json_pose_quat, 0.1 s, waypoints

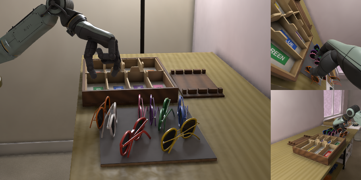R 510 -192 115, 1 -53 -85, 98 -14 10, 27, tips 19 22 149, 20 85 150, 8 52 90, -14 48 80. Base. Camera 426 -1301 467, 15 93 -35, 99 -16 0
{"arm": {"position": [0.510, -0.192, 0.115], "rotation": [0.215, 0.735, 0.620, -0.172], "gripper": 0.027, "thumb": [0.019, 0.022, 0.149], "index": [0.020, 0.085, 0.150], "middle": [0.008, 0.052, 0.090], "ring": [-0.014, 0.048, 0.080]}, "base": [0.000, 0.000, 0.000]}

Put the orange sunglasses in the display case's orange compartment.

{"arm": {"position": [0.508, -0.250, 0.113], "rotation": [0.250, 0.759, 0.562, -0.214], "gripper": 0.011, "thumb": [0.020, 0.035, 0.149], "index": [0.021, 0.075, 0.150]}, "base": [0.001, 0.000, 0.000]}
